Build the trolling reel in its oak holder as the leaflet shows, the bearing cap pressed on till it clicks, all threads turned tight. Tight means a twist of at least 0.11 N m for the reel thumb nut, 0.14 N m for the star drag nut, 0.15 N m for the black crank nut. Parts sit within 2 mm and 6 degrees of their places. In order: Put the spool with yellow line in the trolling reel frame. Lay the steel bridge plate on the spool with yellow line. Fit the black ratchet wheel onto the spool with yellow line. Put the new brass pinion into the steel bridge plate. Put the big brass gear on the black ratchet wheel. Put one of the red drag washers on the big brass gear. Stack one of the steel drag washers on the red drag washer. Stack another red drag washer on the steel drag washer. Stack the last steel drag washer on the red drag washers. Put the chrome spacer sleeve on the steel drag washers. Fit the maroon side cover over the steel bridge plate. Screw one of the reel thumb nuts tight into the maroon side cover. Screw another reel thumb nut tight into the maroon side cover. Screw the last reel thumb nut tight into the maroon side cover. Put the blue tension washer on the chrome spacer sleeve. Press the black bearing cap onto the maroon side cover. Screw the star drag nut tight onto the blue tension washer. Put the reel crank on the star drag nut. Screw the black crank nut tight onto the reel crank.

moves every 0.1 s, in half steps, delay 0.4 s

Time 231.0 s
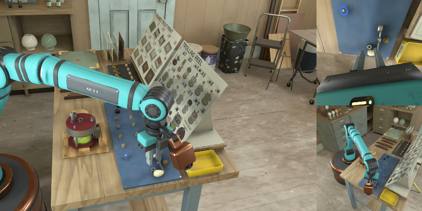C533 R503671431500600500579500561027

R497532500500510500500
R497536500500510500500
R497532500
R497528500
R499526501
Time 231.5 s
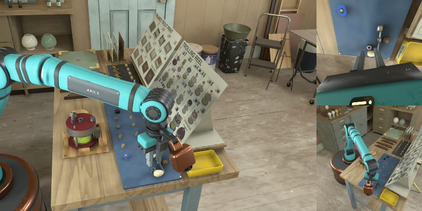C533 R503673431500600500581500559027

R496522501
R497514500
R497504500
hold
hold
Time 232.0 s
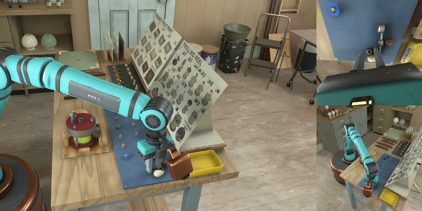C533 R503681431500600500583500556027

hold
R497498500500500500473
hold
hold
hold
R496488501500496500500
